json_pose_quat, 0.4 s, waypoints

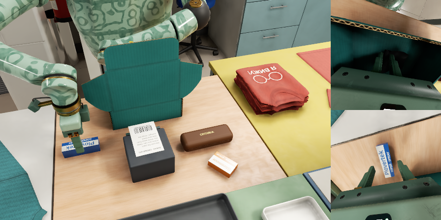R 506 -302 54, 0 0 -100, -98 18 0, 64. L 392 -94 26, 3 24 -97, 17 96 24, 18. Base. Camera 1089 -287 656, -67 30 -68, 42 91 -2
{"right": {"position": [0.506, -0.302, 0.054], "rotation": [0.000, -0.639, 0.769, -0.002], "gripper": 0.064}, "left": {"position": [0.392, -0.094, 0.026], "rotation": [0.003, 0.086, 0.989, 0.120], "gripper": 0.018}, "base": [0.000, 0.000, 0.000]}

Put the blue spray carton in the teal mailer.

{"right": {"position": [0.506, -0.301, 0.022], "rotation": [-0.001, -0.640, 0.769, -0.002], "gripper": 0.024}, "left": {"position": [0.389, -0.101, 0.053], "rotation": [0.003, 0.085, 0.990, 0.108]}}
